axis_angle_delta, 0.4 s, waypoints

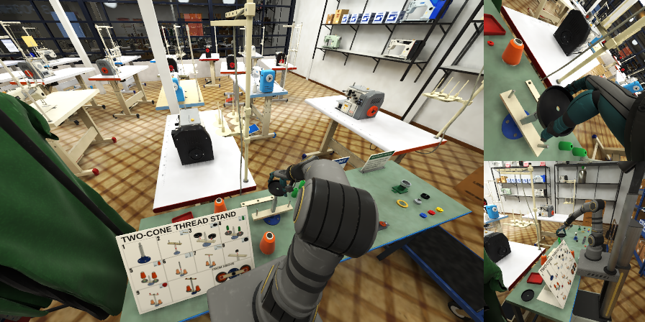R 395 -181 227, 0 0 -100, 97 23 0, 81, tips 13 -10 103, 18 86 105, 4 84 106. Base. Camera 19 128 763, 72 -27 -64, -36 -93 0

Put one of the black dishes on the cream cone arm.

position: 0.0 0.2 0.0; gripper: 6.7; thumb: 0.0 1.2 0.3; index: -0.1 -0.8 0.2; middle: 0.1 -0.6 0.0
base: 0.0 7.9 -0.1
